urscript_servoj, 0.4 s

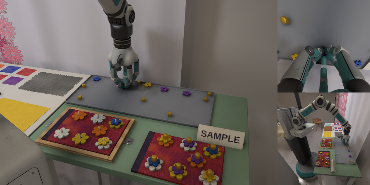R joints -20 53 83 2 42 -52, 640 215 24, 1 3 -100, 34 94 3, 12, tips 0 -13 146, 14 -5 147, 9 12 147, -9 12 146, -14 -5 147. Torso joints 696. Base. Camera 65 -366 491, 63 56 -53, 65 -76 -3
servoj([-0.3425, 0.9287, 1.4541, 0.0421, 0.7407, -0.9083])
rq_move(236)
set_thumb([0.000, -0.013, 0.146])
set_index([0.014, -0.005, 0.147])
set_middle([0.009, 0.012, 0.147])
set_ring([-0.009, 0.012, 0.146])
set_little([-0.014, -0.005, 0.147])
set_torso([0.696])
set_base([0.000, 0.000, 0.0000])

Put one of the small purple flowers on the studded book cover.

servoj([-0.3420, 0.8987, 1.4762, 0.0424, 0.7489, -0.9086])
rq_move(255)
set_thumb([0.000, -0.010, 0.145])
set_index([0.009, -0.002, 0.143])
set_middle([0.005, 0.007, 0.144])
set_ring([-0.006, 0.007, 0.144])
set_little([-0.008, -0.003, 0.143])
